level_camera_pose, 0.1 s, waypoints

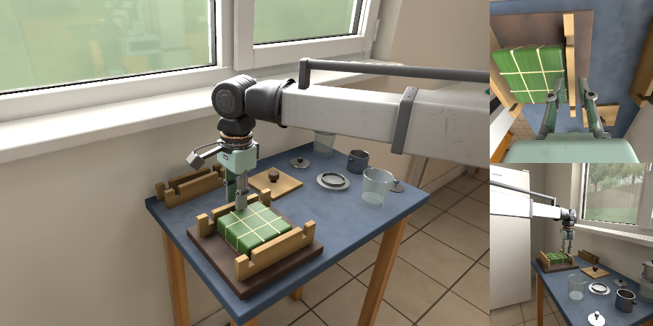R -10 412 585, 1 100 -1, -58 1 81, 24. Base. Camera 492, 1 48 88, 100 -2 0
R497603396501600499442501581024 B500500500

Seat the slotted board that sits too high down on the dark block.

R500598394 B499500500
